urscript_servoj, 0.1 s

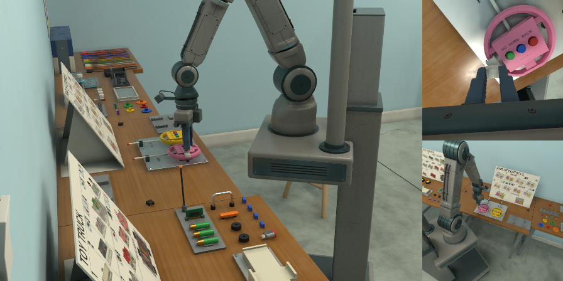R joints -25 19 4 135 -2 26 30, 367 168 68, 0 1 -100, 1 -100 -1, 17. Torso joints 471. Base. Camera -95 1601 674, 24 -90 -37, -97 -25 -3
servoj([-0.4333, 0.3299, 0.0690, 2.3503, -0.0356, 0.4576, 0.5175])
rq_move(216)
set_torso([0.471])
set_base([0.000, 0.000, 0.0000])

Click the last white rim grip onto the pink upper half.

servoj([-0.4367, 0.3382, -0.0289, 2.3347, 0.0193, 0.4688, 0.7108])
rq_move(239)
